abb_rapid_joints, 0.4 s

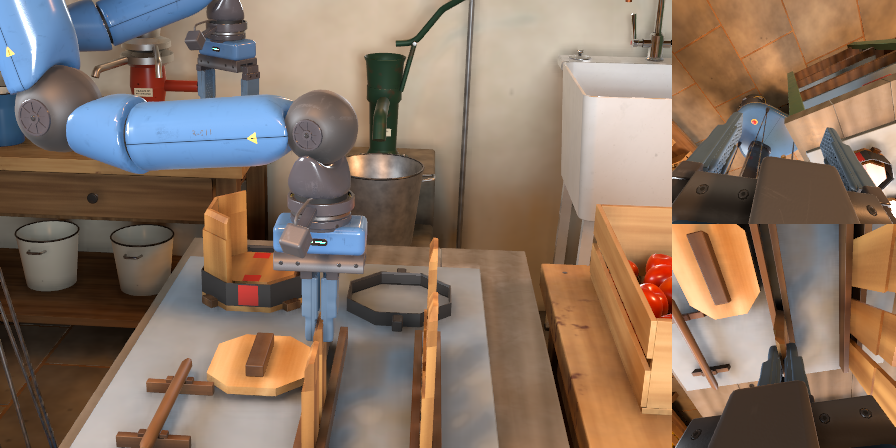R joints 51 11 88 0 -99 -107, 350 -546 129, 0 0 -100, 83 -56 0, 8. L joints -7 20 89 0 -109 27, 545 157 203, 0 0 -100, 34 -94 0, 94. Torso joints 825. Base. Camera -122 -1425 603, 46 82 -34, 88 -48 1
T_ROB_R: MoveAbsJ [50.7,11.2,87.6,-0.1,-98.7,-106.8], vmax, fine, tool0;
T_ROB_R: g_MoveTo 7.8;
T_ROB_L: MoveAbsJ [-7.2,19.6,89.0,0.0,-108.8,27.2], vmax, fine, tool0;
T_ROB_L: g_MoveTo 94.0;
Set_torso [825.4];
Set_base [0.0,0.0,0.0];

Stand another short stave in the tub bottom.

T_ROB_R: MoveAbsJ [50.7,11.3,90.8,-0.1,-102.1,-106.8], vmax, fine, tool0;
T_ROB_R: g_MoveTo 0.0;
T_ROB_L: MoveAbsJ [-7.2,19.5,89.0,0.0,-108.8,27.2], vmax, fine, tool0;
